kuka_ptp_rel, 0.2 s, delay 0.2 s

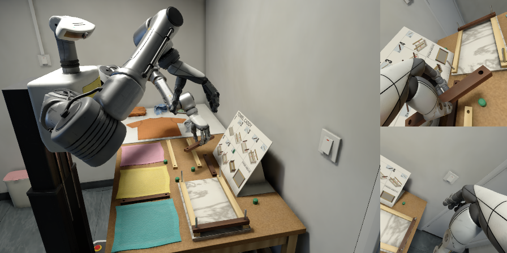R joints 73 78 -28 118 -96 100 -126, 499 -258 515, 0 0 -100, 100 0 0, 104, tips 9 -10 133, 25 112 135, 7 113 135, -11 113 131. L joints 55 76 -82 126 49 -33 33, 550 233 154, 0 0 -100, -68 73 0, 20, tips 16 -33 134, 25 -69 135, 7 -69 135, -11 -69 131. Torso joints 785. Base. Camera 465 -1010 771, 3 92 -39, 100 -4 -2

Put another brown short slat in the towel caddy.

L: PTP_REL {A1 3.94, A2 -4.14, A3 -2.10, A4 -1.19, A5 5.71, A6 -0.02, A7 -7.44}
L: GRIP(4.4)
